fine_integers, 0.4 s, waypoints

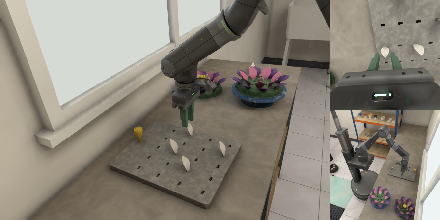R 628 -88 79, 0 0 -100, 3 100 0, 33. Base. Camera 302 566 547, 46 -73 -50, -87 -49 -8
62785,-8805,7892,-549,-31386,-10,3291,0,0,0

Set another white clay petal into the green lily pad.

62717,-8807,5057,-525,-31395,-28,3291,7,-3,2
